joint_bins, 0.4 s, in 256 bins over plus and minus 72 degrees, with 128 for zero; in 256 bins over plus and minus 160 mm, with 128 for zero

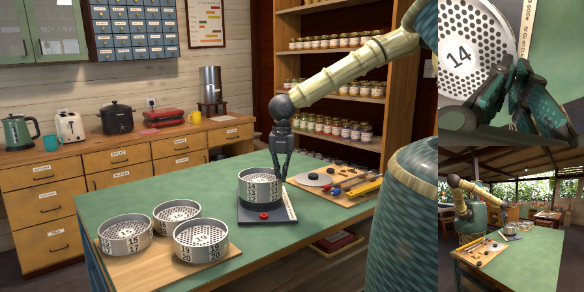R joints 144 29 40 115 -51 -60 99, 647 -117 121, 1 2 -100, -70 -71 -2, 6. Torso joints 538. Camera -139 583 529, 83 -49 -27, -52 -85 -6

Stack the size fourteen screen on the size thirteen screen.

128 128 128 128 128 128 128 55 128
